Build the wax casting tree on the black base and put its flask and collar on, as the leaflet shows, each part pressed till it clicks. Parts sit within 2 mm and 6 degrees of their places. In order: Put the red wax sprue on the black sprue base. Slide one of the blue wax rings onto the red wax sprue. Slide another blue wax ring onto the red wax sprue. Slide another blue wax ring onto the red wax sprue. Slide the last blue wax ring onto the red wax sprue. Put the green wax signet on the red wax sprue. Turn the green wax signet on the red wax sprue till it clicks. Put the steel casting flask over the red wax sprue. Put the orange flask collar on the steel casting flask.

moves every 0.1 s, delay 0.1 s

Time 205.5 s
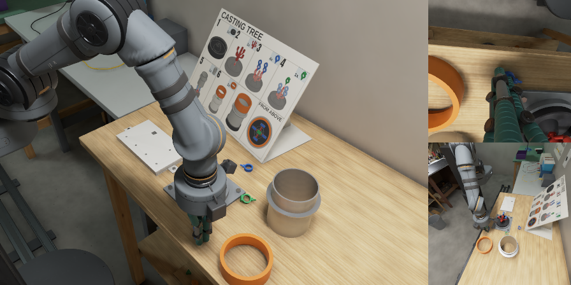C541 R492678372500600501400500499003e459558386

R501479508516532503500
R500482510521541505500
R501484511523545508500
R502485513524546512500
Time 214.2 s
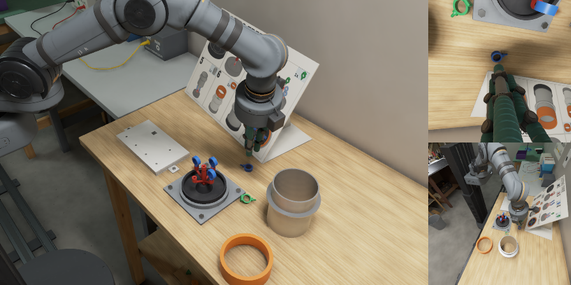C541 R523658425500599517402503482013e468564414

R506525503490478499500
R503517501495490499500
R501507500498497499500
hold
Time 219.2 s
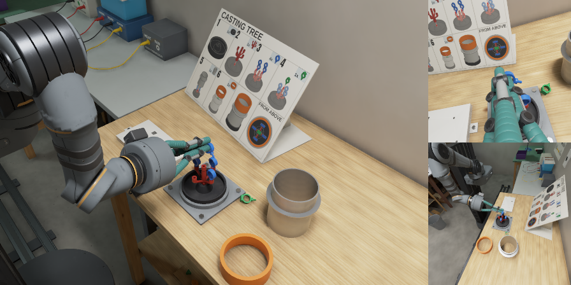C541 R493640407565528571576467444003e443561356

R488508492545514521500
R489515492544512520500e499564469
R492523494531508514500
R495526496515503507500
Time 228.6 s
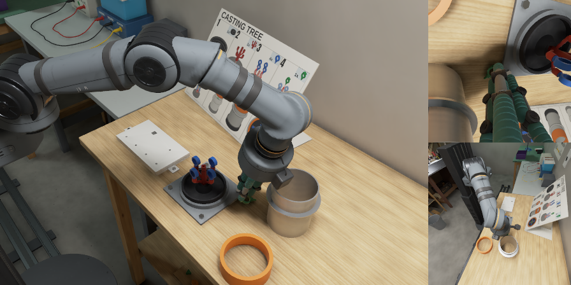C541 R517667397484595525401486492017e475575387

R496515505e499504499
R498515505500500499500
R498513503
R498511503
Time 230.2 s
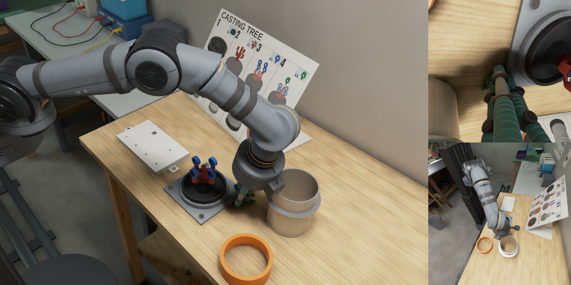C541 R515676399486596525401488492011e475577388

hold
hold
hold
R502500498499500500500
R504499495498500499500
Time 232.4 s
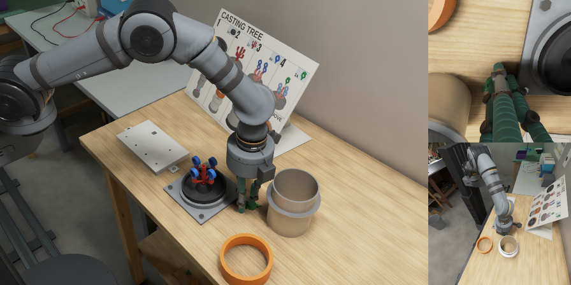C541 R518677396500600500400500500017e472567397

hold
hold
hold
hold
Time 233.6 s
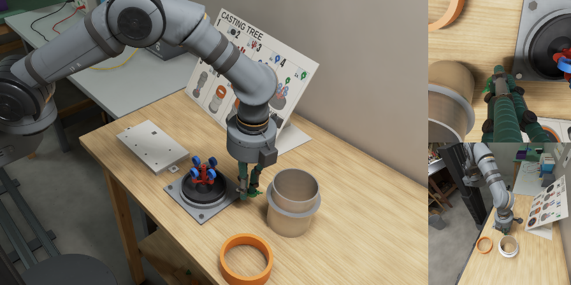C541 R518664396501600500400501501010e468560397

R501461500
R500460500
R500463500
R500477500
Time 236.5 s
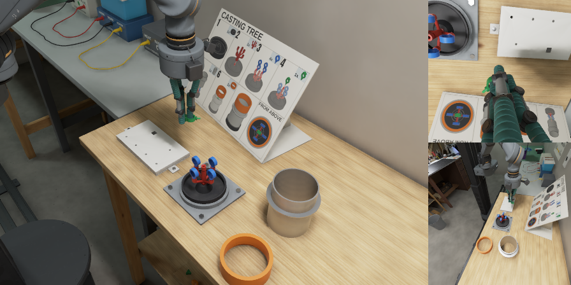C541 R480643437500600500400500501010e424551439

R502497495506517498500
R503494491513534496500
R504495486519544495500
R506497484521548495500
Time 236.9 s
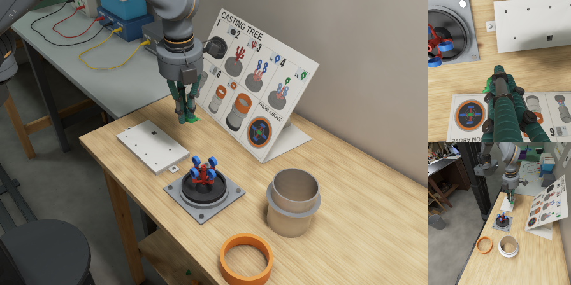C541 R481641436504600508403502525010e422550435

R507500483522549494500
R507500484522547493500
R506500485520541493500
R505500486517534493500
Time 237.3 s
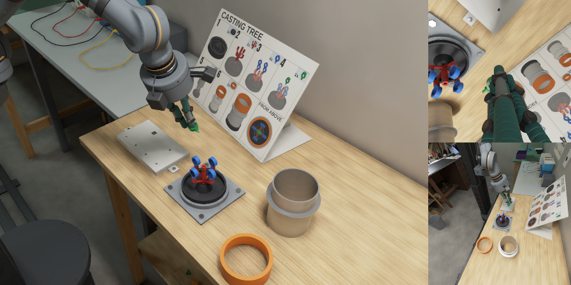C541 R484641429526592530443490581010e415546422

R505501487514527493500e485495484
R504502490512523493500e487497485
R502501491511519493500e490498488
R501501492511517493500
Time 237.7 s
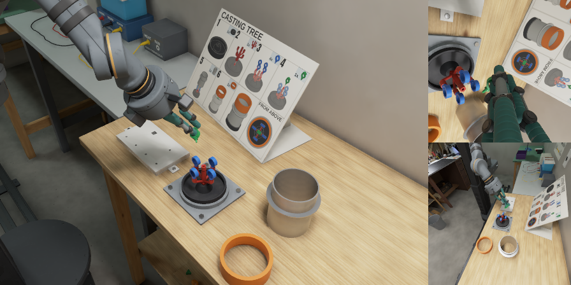C541 R486642424549580534479473594010e409543415

R502501493511517493500
R503502493511517493500
R503501492514519491500
R504501491517521489500
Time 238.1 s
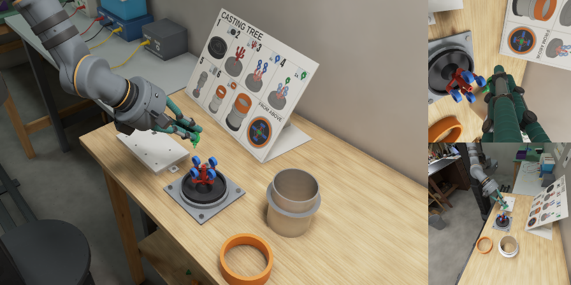C541 R487642421566569531500459591010e407544412

R505501489519522487500
R506501488520522486500
R505501488521520486500
R505501489521518486500
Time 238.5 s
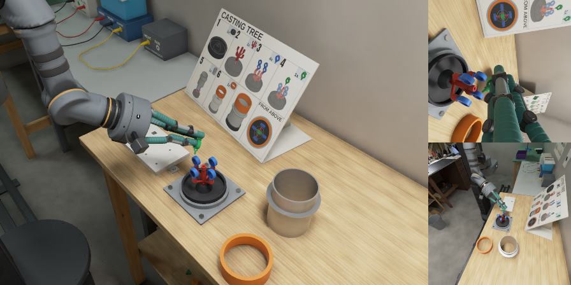C541 R489642416585547523517433573010e412551406

R504501491521516486500
R504501491521515486500
R504502492523514486500
R504502493524513486500
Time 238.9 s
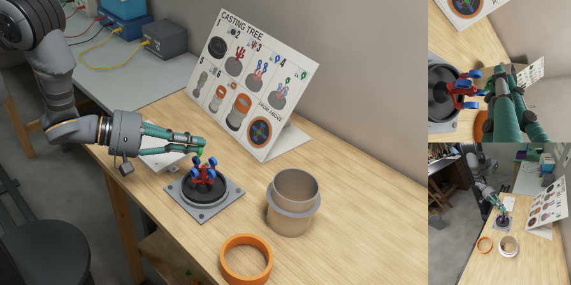C541 R490643411597523511516411543010e422567402

R503504493524511485500
R503505494522509486500
R502505496514506491500
R501502500505502497500
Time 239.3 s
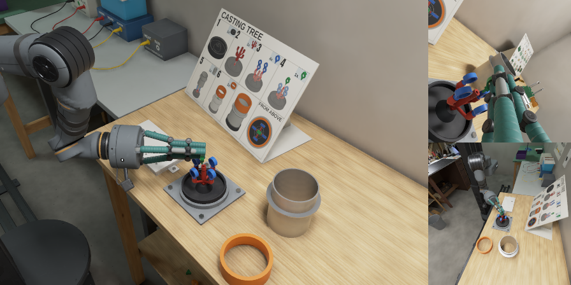C541 R491645407600502498502400508010e430586404

hold
hold
hold
hold
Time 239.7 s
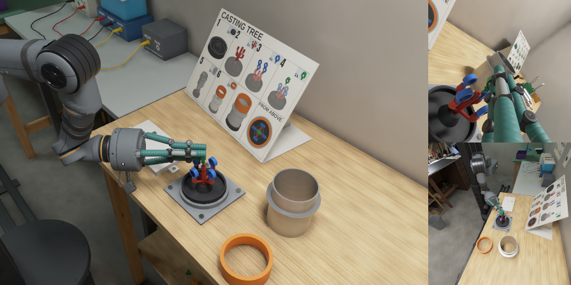C541 R491645407600499496500400504010e430589405

hold
hold
R501500500
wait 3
R500501501
R500503501499499500500
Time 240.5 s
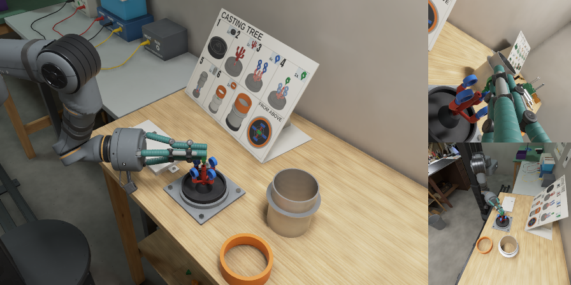C541 R492645407600499497499400504010e430589405

R500504501
R500505500
R500505501500500501500
R500504501
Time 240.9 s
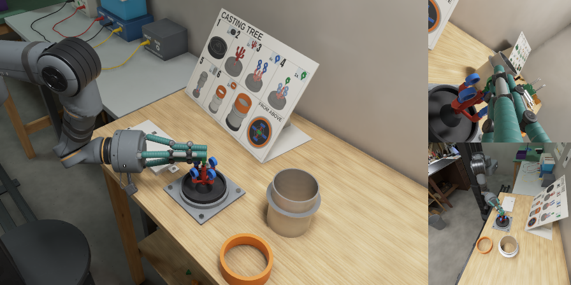C541 R492647408600499498499400505010e431590405

R500503500
hold
hold
hold
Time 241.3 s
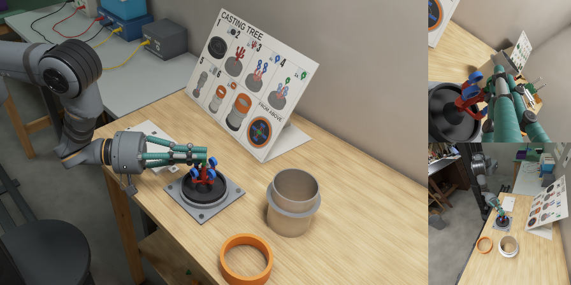C541 R492648408600500497500400505010e431591405

R500500500500500500510
R500500500500500500508
hold
hold
hold
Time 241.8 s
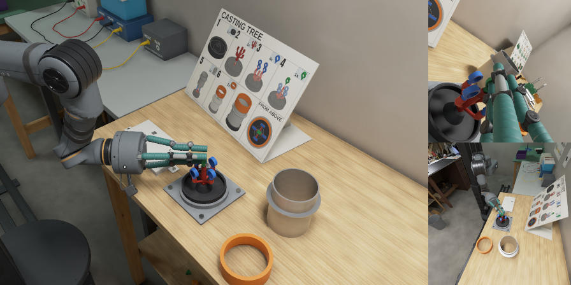C541 R492648408600500497500400505017e431591405

hold
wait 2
R495499500e495501503
R489499500e493502502
R485499499e494503499
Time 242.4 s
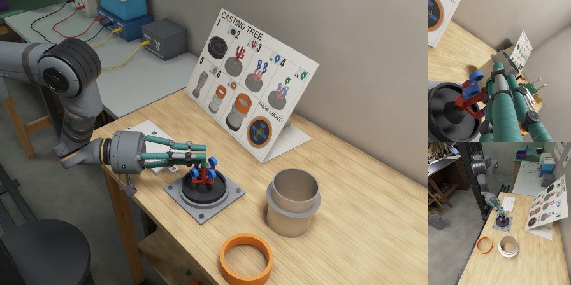C541 R490648408600500498500400505018e430591406

R486500502498500500510
R489498506491497504500
R491494511483493508500
R491492514477489511500
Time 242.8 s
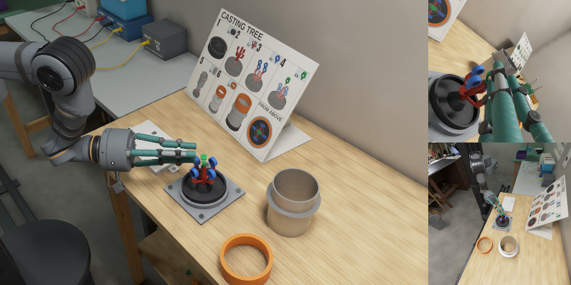C541 R485647409600504500504401514025e428590405

R489495516473487513500
R488497516473485513500
R488497516474484513500
R488497515476484512500
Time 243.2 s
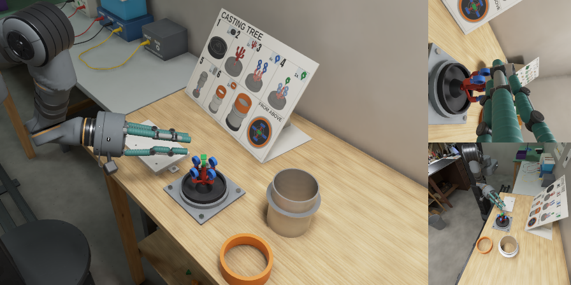C541 R480645416596525513514417553028e423572401

R487497517477483512500
R487498517478482512500
R486498518479480512500e469459520
R485499518479478512500e468464522
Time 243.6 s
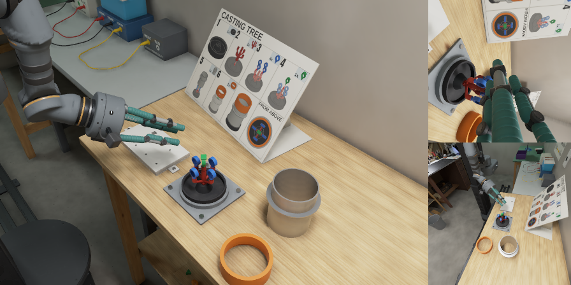C541 R475643423585547524508443582028e413552405

R484498519478476511500
R483497520478474511500
R482498521478472511500
R484498518480473509500
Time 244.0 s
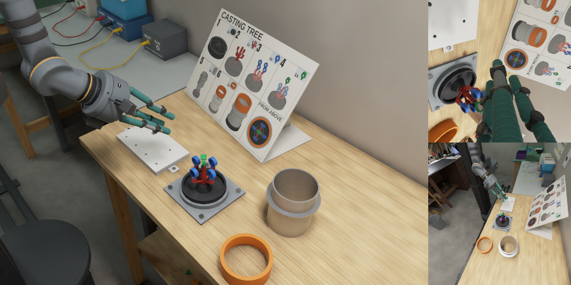C541 R469642431568566532486468594028e400539415

R487498515484476507500
R488499514487478506500
R489499515488479505500
R488498516489479505500
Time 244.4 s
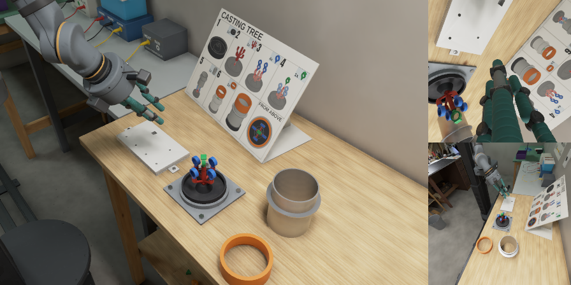C541 R462641439545582534451491587028e395534422

R487498517488476505500
R485498519487472504500
R482498522486467504500
R479498525483461504500
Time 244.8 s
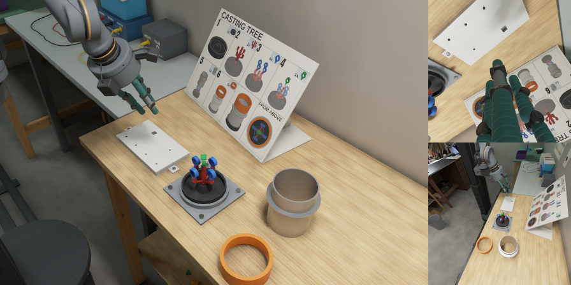C541 R456640446528591531422502563028e394532429

R477498527481456503500
R476498528481452503500
R477499527481451503500
R479502524483453504500
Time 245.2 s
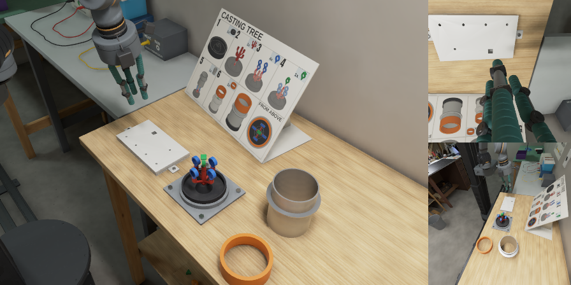C541 R447639456511598518401509509028e394530441

R482504520486459505500
R489504511492475504500
R496502504
R499501500500499501500
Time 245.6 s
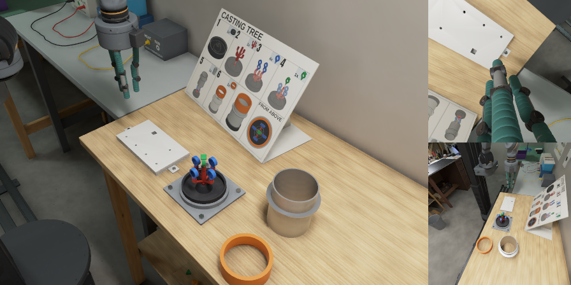C541 R440640464501600500412501452028e395531452

hold
hold
hold
hold
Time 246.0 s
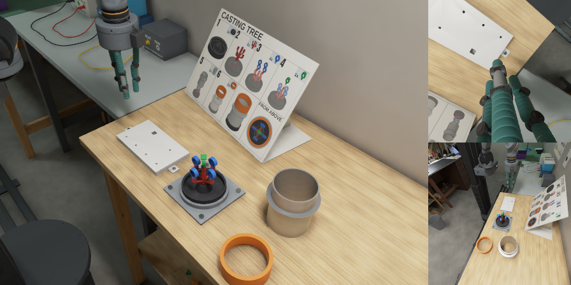C541 R440640464500600500412500452028e395531452

hold
hold
R499501500
hold
R500500499
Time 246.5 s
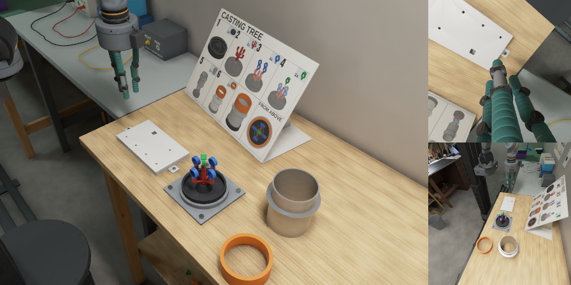C541 R440641464500600500412500452028e395531452

hold
R500500500
B500497500
B500489500
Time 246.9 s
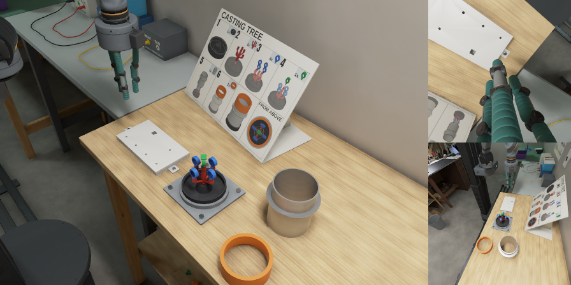C541 R440641464500600500412500452028e395531452

B500478500
B500466500
B501456500
B501447500
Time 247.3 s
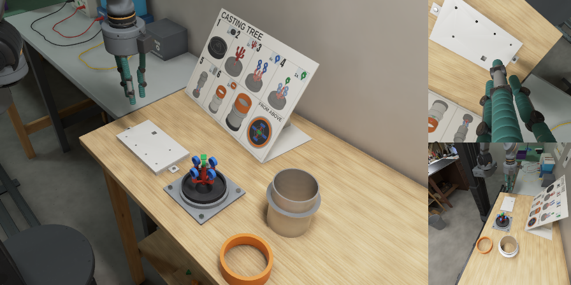C541 R447640456501600500412500452028e401531446

B500441500
B500437500
B501435500
B501435500
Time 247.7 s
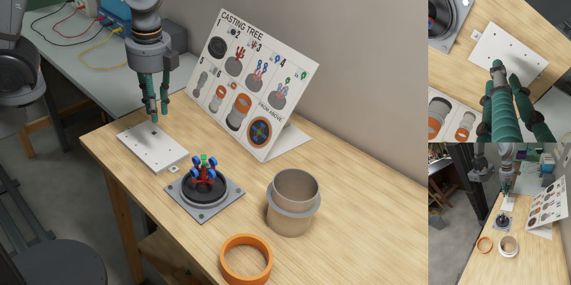C541 R462641439500600500412500452028e418531427

B501437500
B501442500
B500448500
B500456500
